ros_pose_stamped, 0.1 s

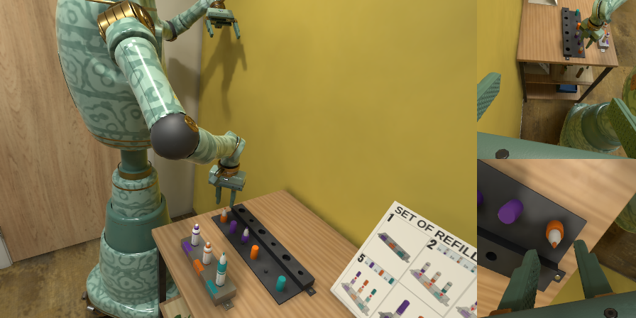R 311 -280 88, 3 3 -100, -89 46 -1, 36. L 361 243 564, 16 -75 -64, -98 -18 -3, 110. Base. Camera 121 -985 636, 26 85 -46, 97 -23 12
right_pose: {position: {x: 0.3108, y: -0.2799, z: 0.0877}, orientation: {x: -0.520, y: 0.854, z: 0.004, w: 0.019}}
right_gripper: {position: 0.0358}
left_pose: {position: {x: 0.3611, y: 0.2429, z: 0.5641}, orientation: {x: 0.693, y: -0.584, z: 0.334, w: 0.259}}
left_gripper: {position: 0.1100}
base: {forward: 0.0000, left: 0.0000, turn_left: 0.000}

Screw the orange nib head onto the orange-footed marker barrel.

right_pose: {position: {x: 0.3115, y: -0.2801, z: 0.0813}, orientation: {x: -0.519, y: 0.855, z: 0.002, w: 0.013}}
left_pose: {position: {x: 0.3615, y: 0.2430, z: 0.5639}, orientation: {x: 0.693, y: -0.584, z: 0.334, w: 0.259}}
